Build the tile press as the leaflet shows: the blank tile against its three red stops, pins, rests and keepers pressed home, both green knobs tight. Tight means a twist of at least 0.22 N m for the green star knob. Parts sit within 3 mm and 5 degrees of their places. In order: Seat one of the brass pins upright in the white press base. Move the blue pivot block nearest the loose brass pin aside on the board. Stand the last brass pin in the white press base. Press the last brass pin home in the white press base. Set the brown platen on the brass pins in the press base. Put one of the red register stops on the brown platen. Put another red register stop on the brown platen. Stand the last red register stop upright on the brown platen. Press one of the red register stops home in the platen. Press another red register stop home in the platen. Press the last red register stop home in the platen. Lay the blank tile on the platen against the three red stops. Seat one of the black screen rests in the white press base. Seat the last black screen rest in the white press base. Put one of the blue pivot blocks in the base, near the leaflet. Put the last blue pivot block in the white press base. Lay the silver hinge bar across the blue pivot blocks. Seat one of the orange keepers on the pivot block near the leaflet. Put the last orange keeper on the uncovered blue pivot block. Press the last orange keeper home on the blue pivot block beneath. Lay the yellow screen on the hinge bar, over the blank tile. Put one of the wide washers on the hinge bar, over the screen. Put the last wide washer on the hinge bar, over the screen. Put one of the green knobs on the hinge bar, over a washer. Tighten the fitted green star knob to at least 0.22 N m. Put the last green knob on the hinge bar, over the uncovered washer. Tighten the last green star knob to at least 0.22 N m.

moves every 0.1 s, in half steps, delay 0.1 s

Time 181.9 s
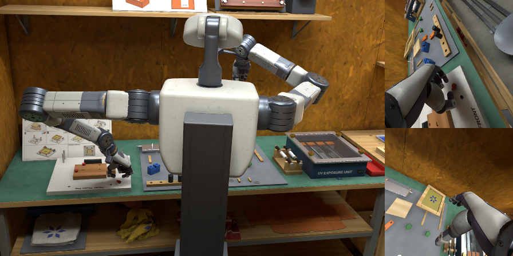C521 R550607692500600500504500600096t515488623i521606624m504606625r487607622l472604602e615590628 L425697634474595517409482464014t517474606i517432607m506456574r490460566l479461560e372598570

L502498499467520486500
L503498501465520485500
L502500499465520485500
L503500501466520486500
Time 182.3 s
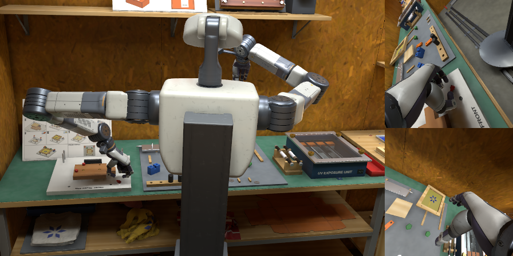C521 R550607692500600500504500600096t515488623i521606624m504606625r487607622l472604602e615590628 L426697633484599499403484480014t517474606i517432607m506456574r490460566l479461560e373599576

L503500501466518486500e515514553
L503500501466518486500
L501500502468518487500
L501502502468518487500
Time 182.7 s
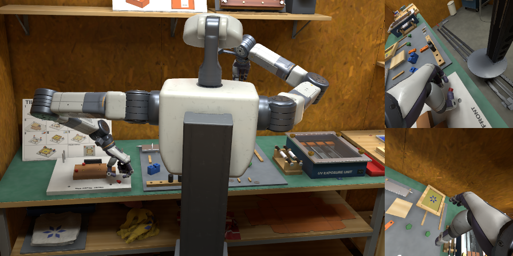C521 R550607692500600500504500600096t515488623i521606624m504606625r487607622l472604602e615590628 L427697633492597479401491495014t517474606i517432607m506456574r490460566l479461560e376602586

L501502502472516490500
L502502499477514492500
L502502499486508496500e514504531
hold
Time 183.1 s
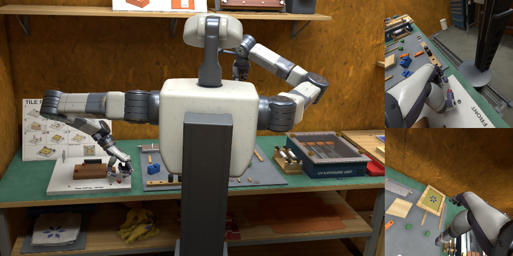C521 R550607692500600500504500600096t515488623i521606624m504606625r487607622l472604602e615590628 L427697632496592462400498507014t517474606i517432607m506456574r490460566l479461560e380606595

hold
L499500498500500500500
hold
hold
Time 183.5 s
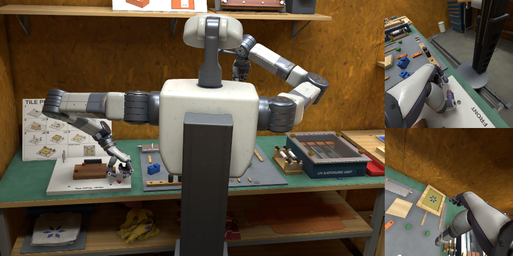C521 R550607692500600500504500600096t515488623i521606624m504606625r487607622l472604602e615591628 L427697632496591459400499509014t517474606i517432607m506456574r490460566l479461560e381606598

hold
L497500504499492498500t500498500i500501500
L496500505499486498500t500496499i500504499m500500498r500499498l500499498
L496500505500484500500t500499500i500501500m499500500r499500500l500500499
L496500502500486500500m500500501l500500501
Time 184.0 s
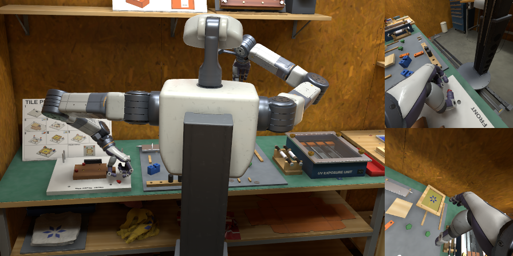C521 R550607692500600500504500600096t515488623i521606624m504606625r487607622l472604602e615591628 L427697633498591459400500505012t517472606i517434607m506456574r490460565l479461559e381606597

L498500501502490499500t500502501i500498501m500500501l500500501
L498500501r500500501
hold
hold
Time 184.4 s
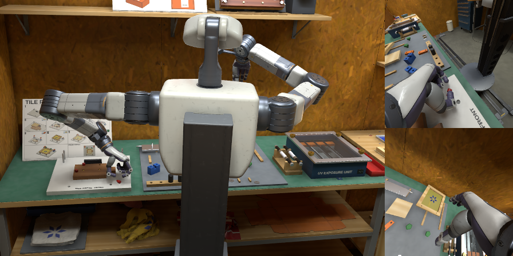C521 R550607692500600500504500600096t515488623i521606624m504606625r487607622l472604602e615591628 L426697633501591460400500497013t517473606i518433608m506457574r490460566l478461559e380606595

hold
L501512502500508500500
L501524502498516501500
L503530501
L501526502
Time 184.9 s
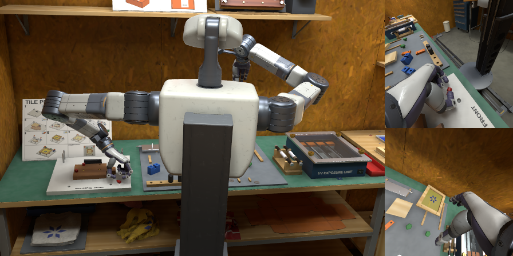C521 R550607692500600500504500600096t515488623i521606624m504606625r487607622l472604602e615591628 L426700633499591459400500504013t517473607i518433608m506456574r490460566l478461559e381607597

L500524500
L500520500
hold
L500504500
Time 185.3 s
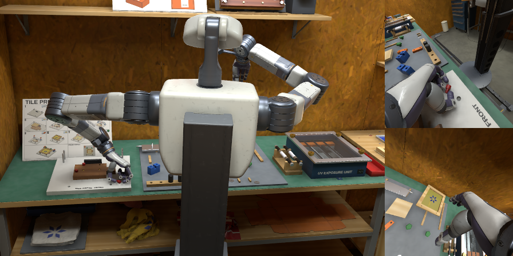C521 R550607692500600500504500600096t515488623i521606624m504606625r487607622l472604602e615591628 L427705633498591459400500504013t517473606i518433608m506456574r490460566l478461559e383610600

L500502500
Lt500495500i500505500
hold
Li500505500
Li501505500
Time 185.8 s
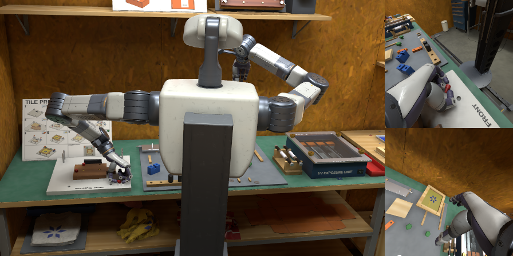C521 R550607692500600500504500600096t515488623i521606624m504606625r487607622l472604602e615591628 L427705633498591459400500504007t518469606i518437608m506457574r490460566l478461559e383610600

Li501505500
Lt500502500i501505500
Lt500501499i500501499
Lt500497498i500503498m500500499r500500499l501500499
